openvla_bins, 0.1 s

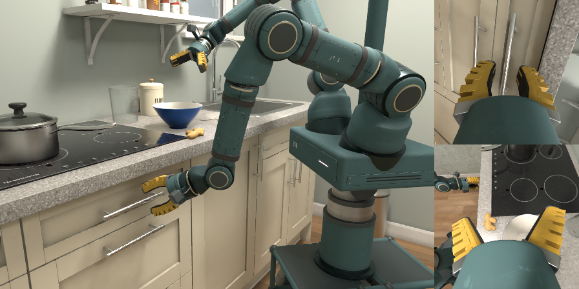R -110 -269 1204, -51 73 -45, -83 -26 50, 87. L -165 139 892, -88 38 29, -38 -92 5, 38. Camera 420, 0 -97 -25

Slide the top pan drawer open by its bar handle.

128 128 128 128 128 128 254 125 129 128 128 128 128 96
